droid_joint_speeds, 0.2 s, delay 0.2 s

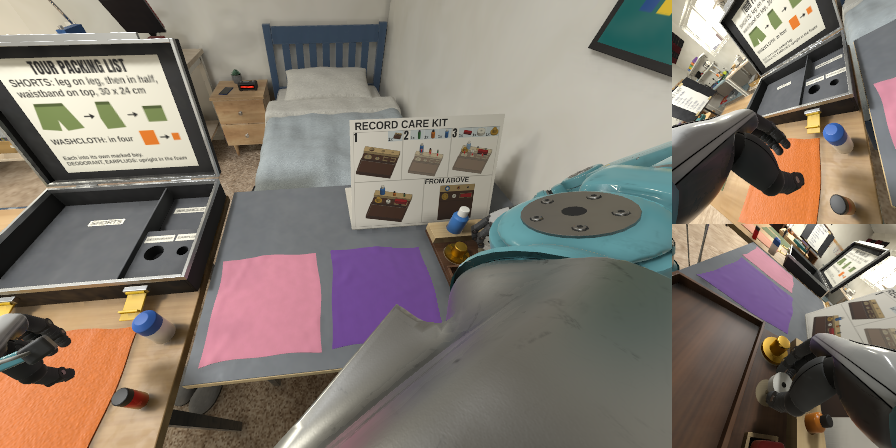R joints 66 119 -121 84 -4 50 53, 107 -611 49, -3 2 -100, 86 51 -2, 30, tips 16 26 124, 22 69 125, 4 73 125. L joints 57 39 -52 126 34 -99 62, 479 161 166, 0 -1 -100, -100 0 0, 40, tips 15 -19 124, 21 -74 125, 4 -74 125. Torso joints 287. Base. Head -46 49. Camera 130 -56 560, 46 -47 -75, -72 -70 0

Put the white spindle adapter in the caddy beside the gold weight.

[-0.06, 0.05, 0.07, 0.07, -0.01, -0.01, 0.02, 0.87, 0.001, 0.002, -0.005, 0.000, 0.010, 0.000, 0.000, 0.000, 0.000, -0.01, 0.02, 0.01, 0.01, 0.01, 0.01, 0.00, 0.59, 0.000, 0.000, 0.000, 0.000, 0.000, 0.000, 0.000, 0.000, 0.000, 0.000, 0.000, 0.000, 0.00, 0.00, 0.00]
